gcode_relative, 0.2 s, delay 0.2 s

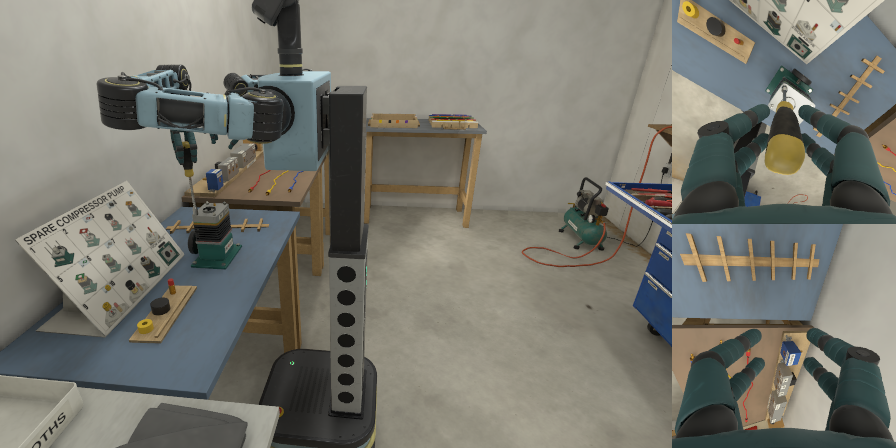R 404 -327 325, 36 -9 -93, 92 19 34, 46, tips 18 -31 131, 19 31 131, -19 31 131, -19 -31 131. L 375 27 360, -1 0 -100, 57 -82 0, 29, tips 18 23 131, 19 -23 131, -19 -23 131, -19 22 131. Base. Camera -204 1111 667, 11 -90 -42, -99 -12 0

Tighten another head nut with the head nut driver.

T2 G91 G1 X0.2 Y-0.4 Z2.5 A0.0 B0.0 C23.9 S28.7
